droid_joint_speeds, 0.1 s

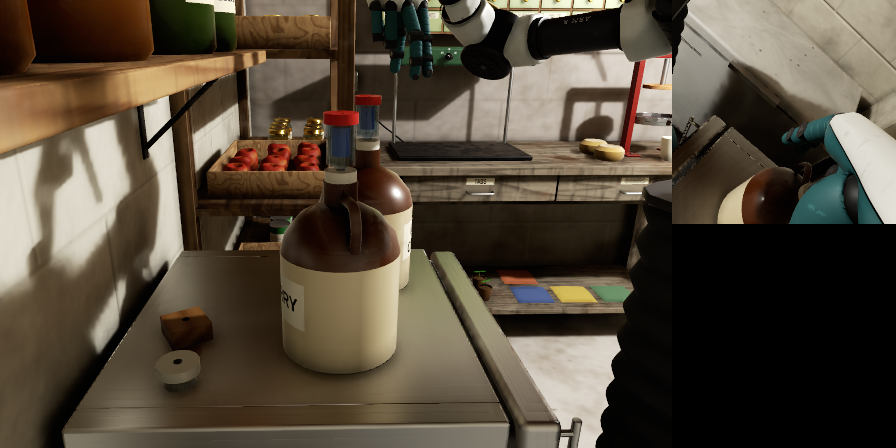R joints 37 76 109 122 -103 -37, 352 -371 383, -5 2 -100, 24 97 0, 96, tips 15 -12 123, 24 106 124, 6 106 125, -10 41 66, -21 39 60. Torso joints 416. Base. Camera 772 291 415, -40 -86 -32, -91 42 0

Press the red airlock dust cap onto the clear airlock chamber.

[0.00, 0.00, 0.00, 0.00, 0.00, 0.00, 0.00, 0.000, 0.000, 0.000, 0.000, 0.000, 0.000, 0.000, 0.000, 0.000, 0.000, 0.000, 0.000, 0.000, 0.000, 0.000, 0.000, 0.000, 0.000, 0.00]
